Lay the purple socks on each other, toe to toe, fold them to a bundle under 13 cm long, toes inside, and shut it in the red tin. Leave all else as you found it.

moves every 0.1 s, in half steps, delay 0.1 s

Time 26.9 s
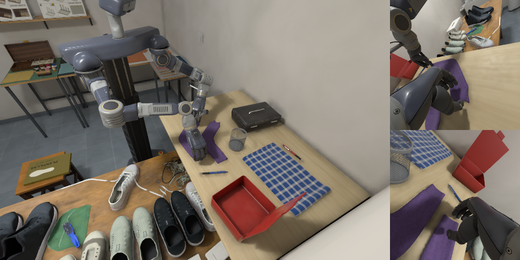C543 R508670392500600500551500414038t515520625i521573625m504573625r488574622l472576609e418610394 L503670460497600494539507592041t515481624i521425626m504425625r488424622l473422609e505645558

R495508496500502500500 L497510501
R496508498 L497510501
R497508501 L496508500
R497510501 L497508501499500502500
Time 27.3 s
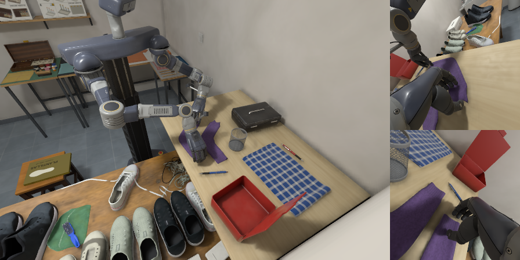C543 R508672391500600500551500414038t515520625i521573625m504573625r488574622l472576609e418611394 L503672460498600494539507592041t515481624i521425626m504425625r488424622l473422609e504646558

R496510498 L497510501
R497510501 L497510501500500500500
R497510501 L498510499
R497498501 L497498501
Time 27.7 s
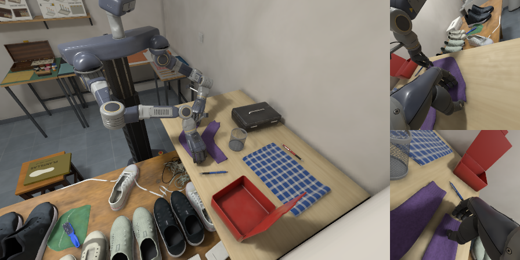C543 R508674391500600500551499414038t514520624i521573625m504573625r488574622l472576609e418612394 L503674460497600493539507592041t515481624i521425626m504425625r488424622l473422609e503647558

Rt501500500 L498498499t500501501
hold
hold
R496498500 Lt499500500
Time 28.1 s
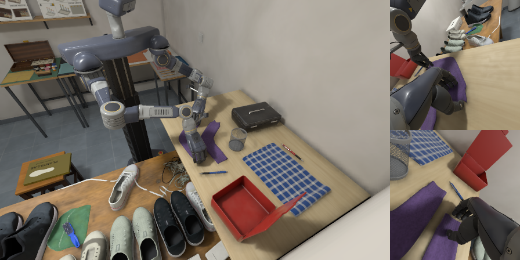C543 R508674391500600500551500414038t515520624i521573625m504573625r488574622l472576609e418612394 L503674460497600494539507592042t516482625i521425626m504425625r488424622l473422609e503647558

hold
L497502501
R497504501 L497504501t499500500
R497506501 L497506501
hold
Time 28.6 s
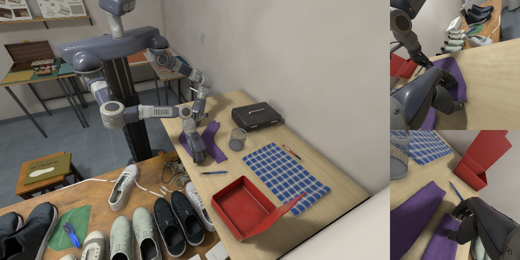C543 R508674391500600500551500414038t515520624i521573625m504573625r488574622l472576609e418612394 L503674460497600493539507592042t515482624i521425626m504425625r488424622l473422609e503647558

hold
R497506501t500502500i500498500m500498500r500497500l500498500 L499508497t500498500i500503500m500503500r500503500l500501500
R496508505t500505500i500496500m500496500r500495500l500495500 L498510495t500495500i500505500m500505500r500505500l500504500
R495508506r500495500 L496510494t500495500i500505500m500505500r500505500
